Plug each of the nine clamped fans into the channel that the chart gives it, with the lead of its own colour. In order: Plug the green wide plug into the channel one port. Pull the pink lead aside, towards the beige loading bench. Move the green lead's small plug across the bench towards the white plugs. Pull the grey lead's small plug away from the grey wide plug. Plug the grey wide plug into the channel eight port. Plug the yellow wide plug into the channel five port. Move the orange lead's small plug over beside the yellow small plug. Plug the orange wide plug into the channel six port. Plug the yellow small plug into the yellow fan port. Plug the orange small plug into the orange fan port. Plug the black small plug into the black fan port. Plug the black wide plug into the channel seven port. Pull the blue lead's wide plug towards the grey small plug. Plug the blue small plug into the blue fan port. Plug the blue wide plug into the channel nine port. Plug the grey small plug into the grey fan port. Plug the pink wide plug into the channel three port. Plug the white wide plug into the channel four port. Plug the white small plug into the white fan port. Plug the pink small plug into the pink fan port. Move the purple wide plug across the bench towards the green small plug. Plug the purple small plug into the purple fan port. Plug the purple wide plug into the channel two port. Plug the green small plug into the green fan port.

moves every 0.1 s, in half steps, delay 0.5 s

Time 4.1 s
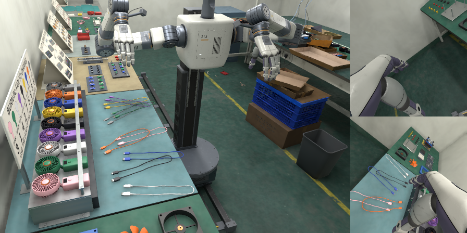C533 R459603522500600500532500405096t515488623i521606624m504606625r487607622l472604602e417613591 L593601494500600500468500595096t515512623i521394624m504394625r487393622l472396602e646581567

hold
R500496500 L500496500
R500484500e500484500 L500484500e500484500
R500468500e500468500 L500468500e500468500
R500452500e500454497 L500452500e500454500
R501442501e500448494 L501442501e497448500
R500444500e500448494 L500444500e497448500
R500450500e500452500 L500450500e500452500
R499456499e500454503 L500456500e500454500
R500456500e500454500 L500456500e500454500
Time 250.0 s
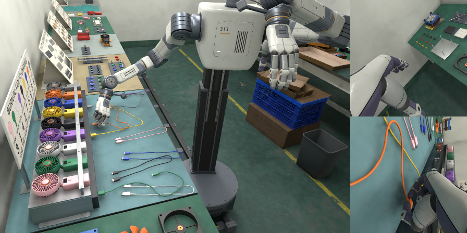C533 R414694525445581479542505410004t519533606i518560608m506545563r490543556l478542550e486632608 L573574421500600500496500600096t515512623i521394624m504394625r487393622l472396602e645554476

R490500498496508500500
hold
R496500498500502500500
hold
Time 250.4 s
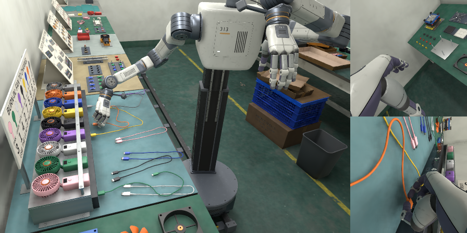C533 R414694525445581479542505410004t519533606i518560608m506545563r490543556l478542550e486632608 L573574421500600500496500600096t515512623i521394624m504394625r487393622l472396602e645554476

hold
hold
R498500499
Rt498505497i501494496
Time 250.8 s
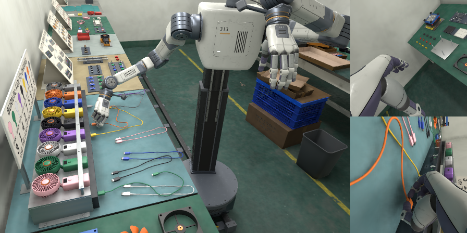C533 R413694524445581480539503408004t519533606i518560608m506545563r490543556l478542550e487633607 L573574421500600500496500600096t515512623i521394624m504394625r487393622l472396602e645554476

R496500498
R496500498
R496500498
R496500498
R495500498
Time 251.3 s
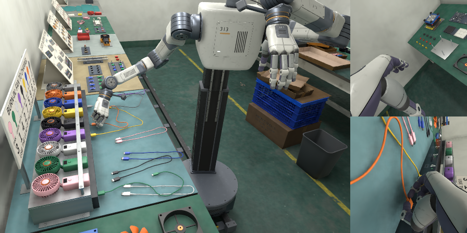C533 R413694524444581480538503408004t519533606i518560608m506545563r490543556l478542550e487633607 L573574421500600500496500600096t515512623i521394624m504394625r487393622l472396602e644554476

hold
R494500499t500507497i502492496
Rt500508496i502491495
R494502499t500510496i502489495
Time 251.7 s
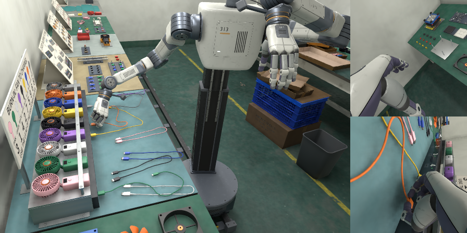C533 R412694524445581480538503408004t518533606i518560608m506545563r490543556l478542550e486633607 L573574421500600500496500600096t515512623i521394624m504394625r487393622l472396602e645554476

R492500499t500511495i501488494
Rt501513494i502487493
R492500499
hold
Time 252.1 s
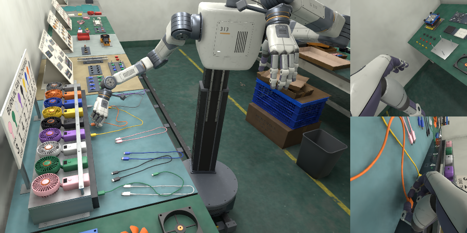C533 R412694524445581480538503408004t518533606i519560608m506545563r490543556l478542550e486633607 L573574421500600500496500600096t515512623i521394624m504394625r487393622l472396602e645554476

hold
hold
R491500496t501518490i503483490
R489502495t501519489i504482489
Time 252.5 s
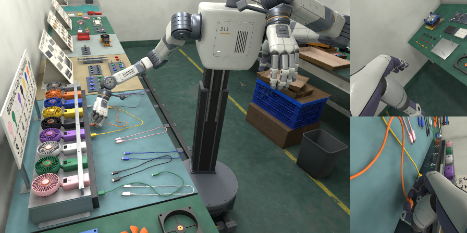C533 R411694524445581480538503408004t518533606i518560608m506545563r490543556l478542550e485633607 L573574421500600500496500600096t515512623i521394624m504394625r487393622l472396602e645554476

R489502495500506500500t501520488i503481488
R489502495500510500500
R488500497500504500500
R488500497500494500500
R485502500499486502500
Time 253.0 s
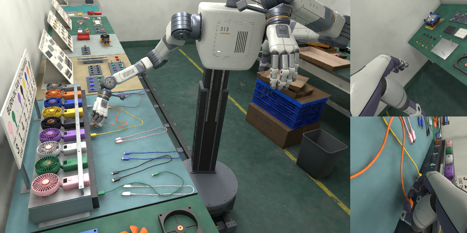C533 R411694524445581480538503408004t518533606i519560608m506545563r490543556l478542550e485633606 L573574421500600500496500600096t515512623i521394624m504394625r487393622l472396602e645554476

R485502500499486502500
R484500497499496502500
R485500494500506500500
R486500492500514500500
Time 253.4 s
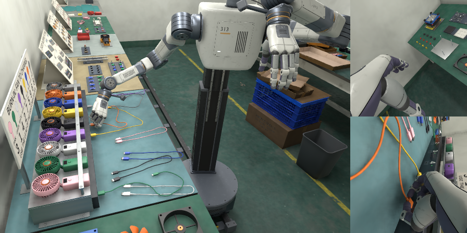C533 R411694524444581482535503406004t519533606i519559608m506545563r490543556l478542550e485634606 L573574421500600500496500600096t515512623i521394624m504394625r487393622l472396602e644554476

R486500492500514500500
R485500494500506500500
R486502496500496500500
R488502497500492500500
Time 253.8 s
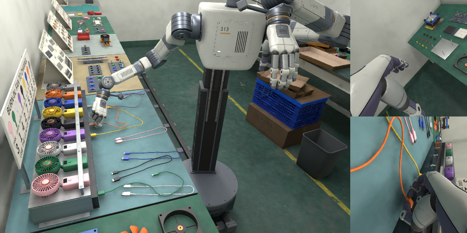C533 R410694524445581478542503409004t519533606i520560608m506545563r490543556l478542550e484633606 L573573421500600500496500600096t515512623i521394624m504394625r487393622l472396602e645554476

hold
hold
R488502497
hold
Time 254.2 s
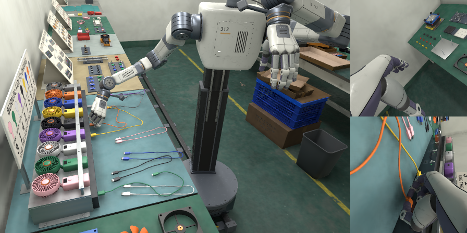C533 R409694523444581481536503407004t520533606i520560608m506545563r490543556l478542550e484634605 L573574421500600500496500600096t515512623i521394624m504394625r487393622l472396602e644554476

hold
hold
R486502496
hold
